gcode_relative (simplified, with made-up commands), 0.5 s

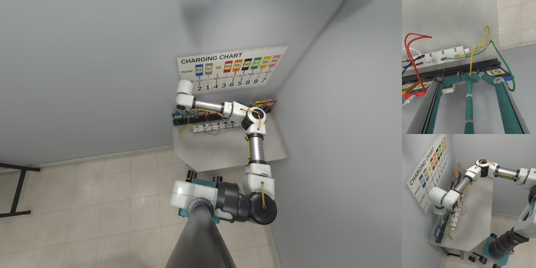R 508 185 168, 6 1 -100, 37 93 3, 0, tips 0 -4 201, 6 5 201, -5 4 200. Base. Camera 39 9 1077, 35 7 -93, 20 -98 0

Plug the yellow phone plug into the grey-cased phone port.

G91 G1 X11.2 Y4.4 Z5.2
